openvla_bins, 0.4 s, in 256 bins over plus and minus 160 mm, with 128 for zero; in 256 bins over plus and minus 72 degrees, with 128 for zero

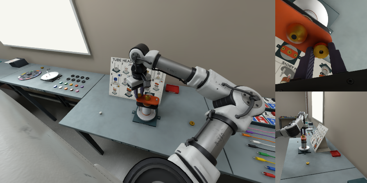R 8 18 511, 0 74 68, -83 38 -41, 27. Base. Camera 543, 0 -74 -68

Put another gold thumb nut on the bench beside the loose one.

128 128 128 129 187 182 96 128 128 128
